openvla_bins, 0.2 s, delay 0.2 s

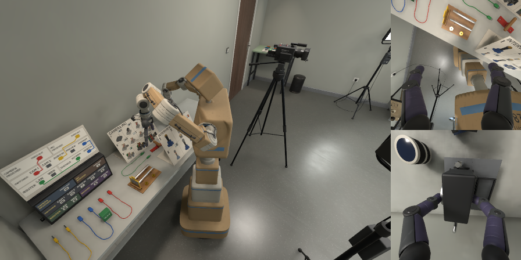R -248 -191 1938, 8 70 71, -62 59 -51, 52, tips 0 -34 145, 0 35 146. L -273 36 1105, 0 78 63, 5 -63 78, 126, tips 0 75 146, 0 -74 147. Base. Camera 2033, 0 -78 -63

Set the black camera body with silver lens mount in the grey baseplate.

128 130 129 128 128 128 76 128 128 128 128 128 128 128 128 128 128 128 128 255 128 128 128 128 128 128 128 128 128
